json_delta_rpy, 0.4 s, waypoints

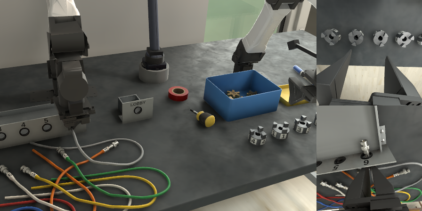R 294 -297 39, 3 0 -100, -15 99 0, 8. L 397 294 113, -7 -1 -100, 2 100 -1, 75. Camera 1107 -322 591, -82 25 -52, 27 96 5

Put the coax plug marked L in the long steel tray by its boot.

{"right": {"position": {"x": -4.3, "y": -1.3, "z": -1.0}, "rotation": {"roll": 0.0, "pitch": 0.0, "yaw": -0.1}, "grip": 0.00}, "left": {"position": {"x": 0.0, "y": -0.1, "z": 0.0}}}
